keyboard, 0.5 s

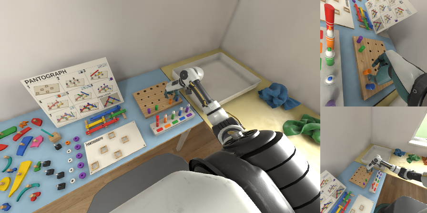R 74 620 503, 0 100 0, -98 0 19, 15, tips 15 25 124, 15 67 125, 6 44 74, -9 40 66, -22 39 59. Base. Head -29 54. Camera 702, 1 82 57, 100 -1 0

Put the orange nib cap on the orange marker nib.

> a1 f17 x5 thumb 0 6 0 index 0 -5 0
